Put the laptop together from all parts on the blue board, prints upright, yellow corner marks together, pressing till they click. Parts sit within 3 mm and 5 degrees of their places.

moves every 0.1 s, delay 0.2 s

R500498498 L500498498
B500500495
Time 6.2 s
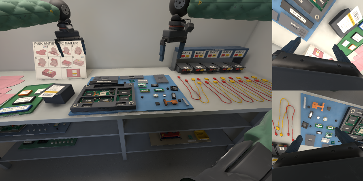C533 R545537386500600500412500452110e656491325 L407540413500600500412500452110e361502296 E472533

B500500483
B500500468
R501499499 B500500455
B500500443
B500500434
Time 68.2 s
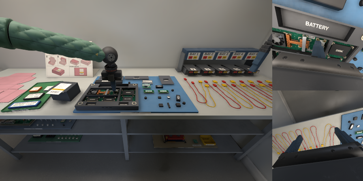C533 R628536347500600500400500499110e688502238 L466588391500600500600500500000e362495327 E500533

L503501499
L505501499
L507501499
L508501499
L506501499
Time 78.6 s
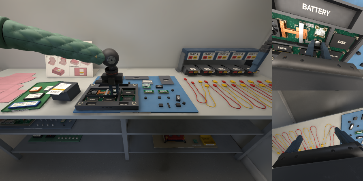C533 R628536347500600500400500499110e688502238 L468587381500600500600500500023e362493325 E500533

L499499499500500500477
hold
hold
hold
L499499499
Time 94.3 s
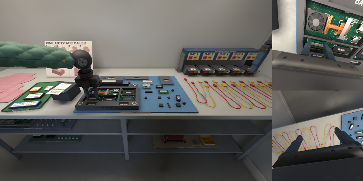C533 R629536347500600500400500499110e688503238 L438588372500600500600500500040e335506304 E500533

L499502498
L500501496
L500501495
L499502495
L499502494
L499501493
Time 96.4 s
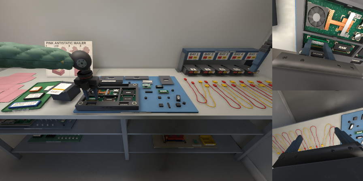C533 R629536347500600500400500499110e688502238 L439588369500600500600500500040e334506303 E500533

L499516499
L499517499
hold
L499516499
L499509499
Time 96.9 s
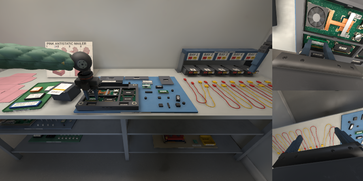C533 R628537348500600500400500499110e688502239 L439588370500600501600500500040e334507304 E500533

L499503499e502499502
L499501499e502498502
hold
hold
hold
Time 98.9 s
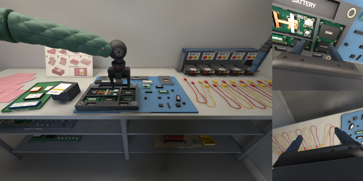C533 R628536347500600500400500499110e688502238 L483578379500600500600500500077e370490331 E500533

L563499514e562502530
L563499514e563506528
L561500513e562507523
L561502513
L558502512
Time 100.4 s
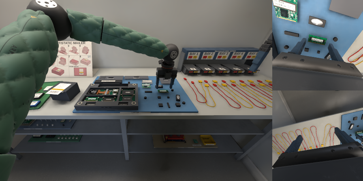C533 R628536347500600500400500499110e687502237 L545585393500600500600500501077e429494355 E500533

hold
hold
L498499499
hold
hold
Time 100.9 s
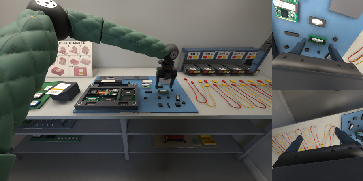C533 R628536347500600500400500499110e687502237 L545585393500600500600500501077e429494355 E500533

hold
L499501499500501500500
L499504499
L500508499
L500510499
L499509499
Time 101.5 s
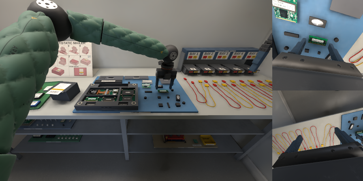C533 R628536347500600500400500499110e687502237 L544588393500600500600500500077e429496355 E500533

L499506499
hold
L499500499
L499499499500500500496
hold
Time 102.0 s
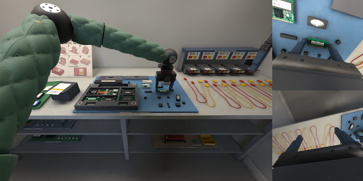C533 R628536347500600500400500499110e687502237 L544591393500600500600500500077e429497356 E500533

hold
L499498499501500500496
hold
L499498499500500500496
hold
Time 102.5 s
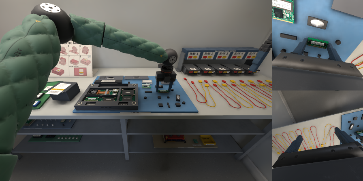C533 R628536347500600500400500499110e687502237 L544591393500600500600500501069e429497356 E500533

L499499499500500499496
hold
hold
hold
L499494499
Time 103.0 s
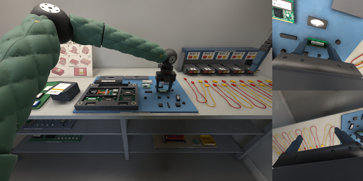C533 R628536347500600500400500499110e687502237 L544591393501600500600499500067e429497356 E500533

L499488499
L499478499e506493498
L498472499
L492475497
L481483494
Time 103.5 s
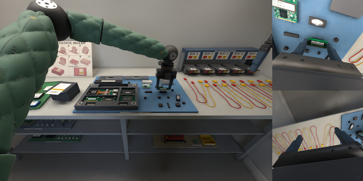C533 R628536347500600500400500499110e687502237 L544585393501600500600499501067e428495355 E500533

L463489489
L448492485
L442494483
L443496482e454497485
L443498482e455498483
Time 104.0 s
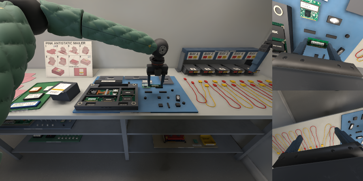C533 R627536347500600500400500499110e687502237 L527578388501600501600499501067e413490350 E500533

L443498483e453501482
L442499483
L443499483
L442500483
L443500483e455508474
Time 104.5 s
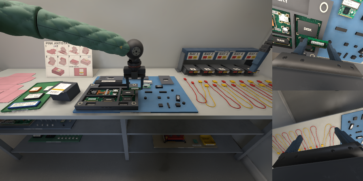C533 R628536347500600500400500499110e687502238 L493578378501600501600499500067e378489335 E500533

L443501483500500501500e456508471
L445503484e457512471
L460506488
L476508493
L489510496
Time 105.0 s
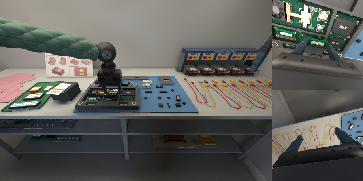C533 R628536347500600500400500499110e688502238 L466579371501600501600499501067e356493321 E500533

L496510499
L499507499
L499504499
hold
hold
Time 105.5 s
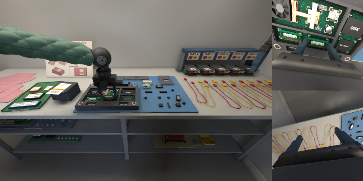C533 R628536347500600500400500499110e688502238 L462585369500600500600500501067e351497318 E500533

hold
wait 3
L500499499
hold
hold
hold
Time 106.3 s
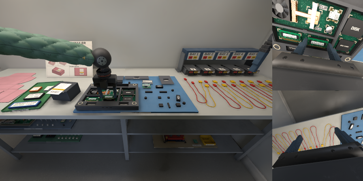C533 R628536347500600500400500499110e688502238 L462585369500600500600500501067e351497318 E500533

L499503499500500500504
L499506498
L499506498
L499503499
hold
L499500499500500500510
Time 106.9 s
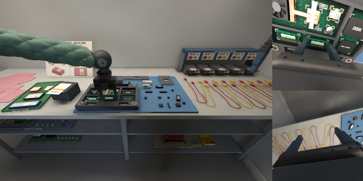C533 R628536347500600500400500499110e688502238 L462587369500600500600500500067e351498319 E500533

L499500499500500500504
hold
hold
hold
hold
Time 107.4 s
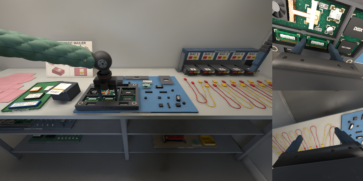C533 R628536347500600500400500499110e688502238 L462588369500600500600500501075e351498319 E500533

L499499499
L499497499
L499495499
L499495499
hold
hold
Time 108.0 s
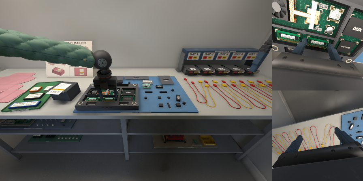C533 R628536347500600500400500499110e688502238 L462587369500600500600500501071e351498319 E500533

L499499499500500500469
hold
hold
hold
hold
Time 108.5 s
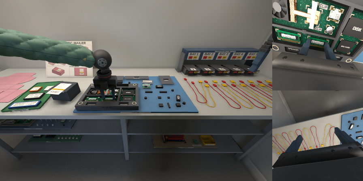C533 R628536347500600500400500499110e688502238 L462587369500600500600500501040e351498319 E500533

hold
L499501499e503500503
L499506499e503501504
L499509499e503504506
L499512499e503506507
L499515499
L499516499
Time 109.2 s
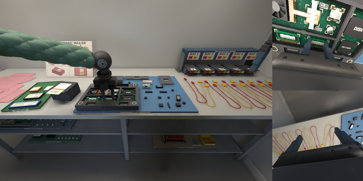C533 R628536347500600500400500499110e688502238 L462588369500600500600500500040e351497319 E500533

L499517499
hold
L499513499
L499506499
L499502499
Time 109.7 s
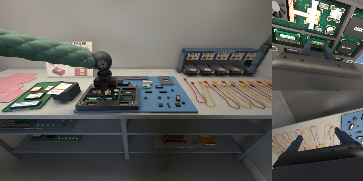C533 R628536348500600500400500499110e687502239 L462588370500600501600500500040e352498320 E500533

hold
hold
hold
hold
L499499499
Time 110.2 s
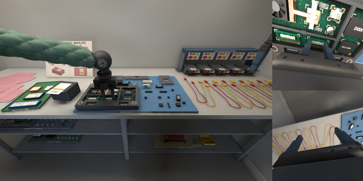C533 R628536348500600500400500499110e688502238 L462588369500600500600500500040e351498319 E500533

L499495499
L499487499
L500480500500500499529
L506481503e509491504
L514485509
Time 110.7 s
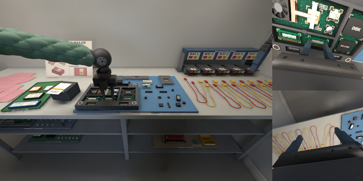C533 R628536347500600500400500499110e688502238 L462584369500600500600500500040e351497318 E500533

L528490520
L539494529
L544496532
L546497532e551496534
L545497532501501500500
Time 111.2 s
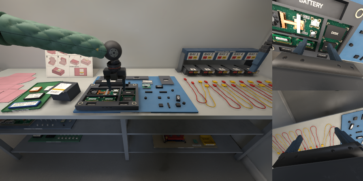C533 R628537347500600500400500499110e688502238 L476579380500600499600500500069e362493326 E500533

L544497532
L544500532
L544501532
L545502533e554510527
L542503531e551510523
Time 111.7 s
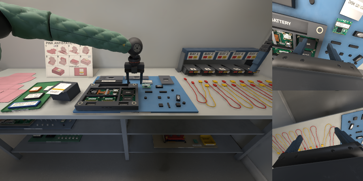C533 R628536347500600500400500499110e687502237 L503578400500600499600500499069e393493345 E500533

L532506523
L520508514
L507510505
L500509501
L498507499
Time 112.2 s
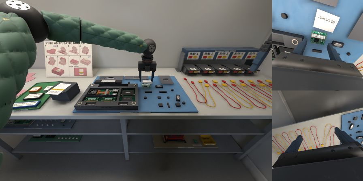C533 R628536347500600500400500499110e687502237 L518582410500600500600500500069e408496352 E500533

L499504499
hold
hold
hold
hold
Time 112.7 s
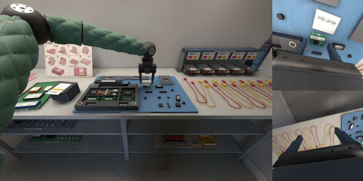C533 R628536347500600500400500499110e687502237 L518585411500600500600500500069e409498353 E500533

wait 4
L499502499
L499506499500499500500
L499510499
L499511499
L499509499
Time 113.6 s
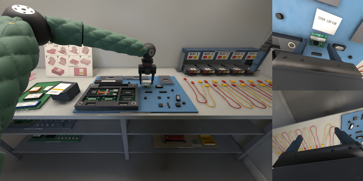C533 R628536347500600500400500499110e687502237 L518587411500600500600500500069e409499353 E500533

L499505499
L499502499
hold
L499499499500500500496
hold
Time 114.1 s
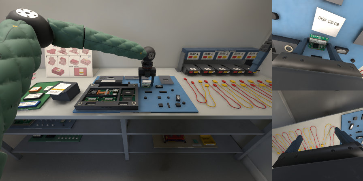C533 R628536347500600500400500499110e687502237 L518592411500600500600500500069e410501354 E500533

hold
L499498499500500500496
hold
L499498499500500500496
hold
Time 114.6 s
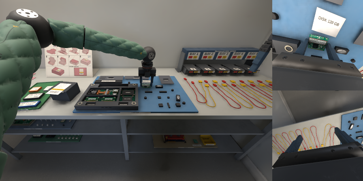C533 R628536347500600500400500499110e687502237 L518592411500600500600500500061e410501354 E500533

L499499499501500499496
hold
L499499499500500500500
hold
hold
hold
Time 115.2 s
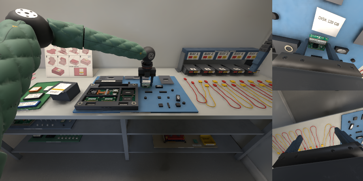C533 R628536347500600500400500499110e687502237 L518592411500600500600500500059e409501354 E500533

L499494499
L499488499
L499478499
L499472497
L494475491
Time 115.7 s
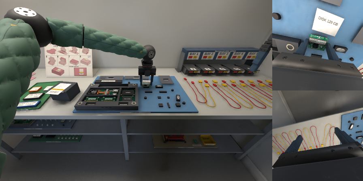C533 R628536347500600500400500499110e687502237 L518589411500600500600500500059e409500354 E500533

L487483483e491491493
L475489470e477489488
L465493455
L461495449
L462498449
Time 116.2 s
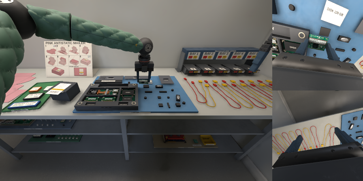C533 R628536347500600500400500499110e687502237 L510579400500600501600500500059e401493348 E500533

L462500449e462495478
L464503451e465497479
L471506462e473501485
L482509477
L492511489
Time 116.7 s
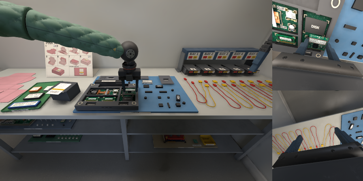C533 R628536347500600500400500499110e687502238 L491580374501600501600499500059e378488335 E500533

L498510496
L499507499
L499503499
L499500499
hold
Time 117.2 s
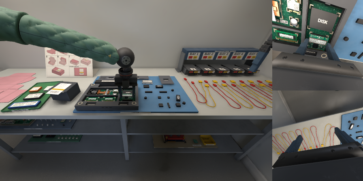C533 R628536347500600500400500499110e687502238 L488585370500600500600500500059e374490333 E500533

hold
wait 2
L499502499500500500504
L499504499
L499505499
L499504499
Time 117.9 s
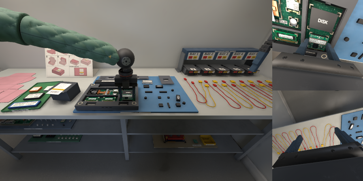C533 R628536347500600500400500499110e687502238 L488586370500600500600500500059e374490333 E500533

L499503499
L499501499
L499500499
L499500499500500500510
L499500499500500500504
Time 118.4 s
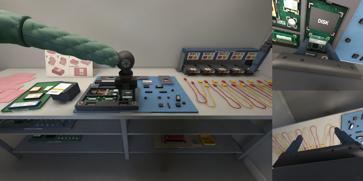C533 R628536347500600500400500499110e687502238 L488588370500600500600500500059e374492334 E500533

hold
hold
hold
hold
L500498499
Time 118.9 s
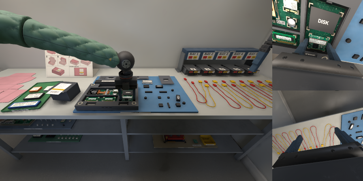C533 R628536347500600500400500499110e687502238 L488589370500600500600500500063e374492334 E500533

L500495499
L499492499
hold
hold
L499499500500500500469
hold
